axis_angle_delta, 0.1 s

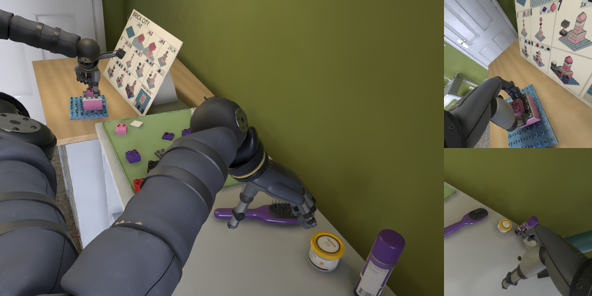R 367 -452 1051, 1 1 -100, 88 -48 0, 96, tips 15 -12 123, 21 106 124, 4 106 125, -13 107 122, -28 104 102. L 546 463 867, 3 4 -100, -36 -93 -5, 38, tips 15 -20 124, 23 -73 125, 6 -73 123, -10 -40 65, -21 -39 60. Base. Camera -37 -701 1492, 62 56 -56, 71 -70 9

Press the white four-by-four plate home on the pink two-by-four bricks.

right position: 0.3 0.3 0.0; rotation: -0.57 0.82 0.01 0.3
left position: -0.1 0.1 -1.7; rotation: -0.49 0.83 -0.25 1.0; gripper: 3.5; thumb: 0.0 -0.3 0.1; index: 0.0 0.1 0.0; middle: 0.1 0.2 0.2; ring: 0.0 0.1 -0.1; little: 0.0 0.0 0.0
base: 0.0 0.0 0.0
